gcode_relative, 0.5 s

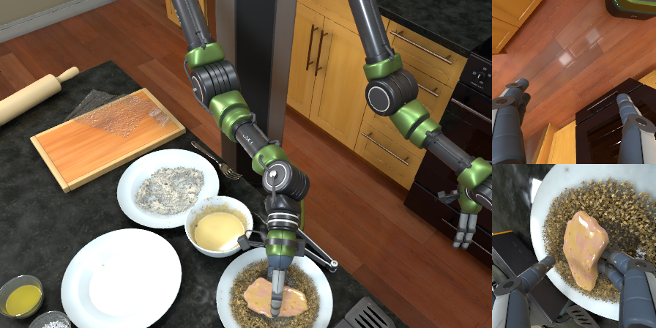R 790 96 953, 50 -2 -87, -87 3 -50, 56, tips 0 -37 145, 12 37 146, -12 35 147. L 442 593 775, 0 0 -100, -100 0 0, 126, tips 0 75 145, 12 -74 147, -12 -74 147. Camera 1198 56 1809, -66 -4 -75, -7 100 1

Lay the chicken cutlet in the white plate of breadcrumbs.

T1 G91 G1 X-8.1 Y-0.2 Z3.8 A0.0 B0.0 C0.0 S57.3
T1 M100 (index) 0.0 -1.0 0.5
